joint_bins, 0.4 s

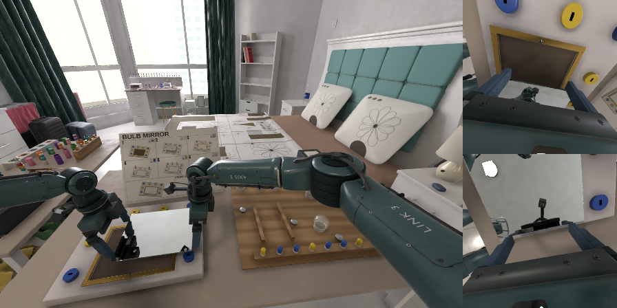R joints 87 4 -102 69 -85 70 -28, 502 61 883, 0 16 -99, 100 4 1, 110. L joints 102 52 -123 90 105 -62 124, 495 292 883, 2 -14 -99, 100 4 1, 110. Torso joints 397. Base. Head -6 29. Camera 120 -10 1351, 87 -9 -49, -11 -99 0

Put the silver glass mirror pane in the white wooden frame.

122 91 131 88 131 132 123 255 125 151 130 120 128 121 99 255 128 128 128 128 128 128
